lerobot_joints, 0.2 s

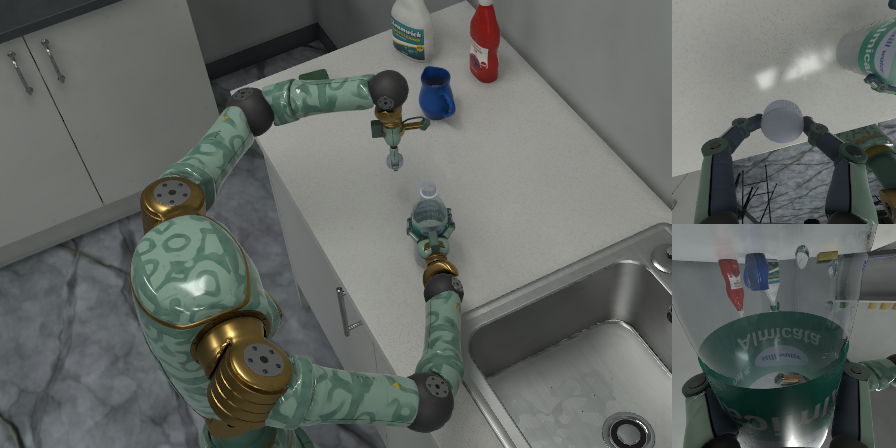R joints 59 19 -85 77 18 17 -49, 453 128 99, 32 95 0, -95 32 0, 51, tips 0 -40 97, 0 22 97. L joints 81 49 -69 87 81 -101 103, 447 233 155, 1 0 -100, -40 -92 -1, 24, tips 0 17 96, 0 -18 96. Torso joints 457. Camera -1 -778 1330, 19 61 -77, 90 -42 -11
{"right_j1.pos": 59.1, "right_j2.pos": 19.4, "right_j3.pos": -85.0, "right_j4.pos": 77.3, "right_j5.pos": 17.6, "right_j6.pos": 17.0, "right_j7.pos": -48.9, "right_grip.pos": 62, "right_thumb_x.pos": 0.0, "right_thumb_y.pos": -40.3, "right_thumb_z.pos": 96.7, "right_index_x.pos": 0.0, "right_index_y.pos": 22.0, "right_index_z.pos": 97.1, "left_j1.pos": 81.2, "left_j2.pos": 48.6, "left_j3.pos": -69.3, "left_j4.pos": 87.1, "left_j5.pos": 81.2, "left_j6.pos": -101.3, "left_j7.pos": 102.6, "left_grip.pos": 29, "left_thumb_x.pos": 0.0, "left_thumb_y.pos": 16.5, "left_thumb_z.pos": 96.0, "left_index_x.pos": 0.0, "left_index_y.pos": -18.3, "left_index_z.pos": 96.4, "t1.pos": 456.9}

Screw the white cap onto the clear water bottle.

{"right_j1.pos": 59.2, "right_j2.pos": 19.5, "right_j3.pos": -84.9, "right_j4.pos": 77.5, "right_j5.pos": 17.6, "right_j6.pos": 16.9, "right_j7.pos": -48.9, "right_grip.pos": 44, "right_thumb_x.pos": 0.0, "right_thumb_y.pos": -27.8, "right_thumb_z.pos": 96.7, "right_index_x.pos": 0.0, "right_index_y.pos": 12.1, "right_index_z.pos": 94.6, "left_j1.pos": 88.7, "left_j2.pos": 44.4, "left_j3.pos": -71.4, "left_j4.pos": 86.8, "left_j5.pos": 85.7, "left_j6.pos": -105.4, "left_j7.pos": 113.7, "left_grip.pos": 11, "left_thumb_x.pos": 0.0, "left_thumb_y.pos": -2.2, "left_thumb_z.pos": 87.4, "left_index_x.pos": 0.0, "left_index_y.pos": 9.7, "left_index_z.pos": 82.8, "t1.pos": 456.1}
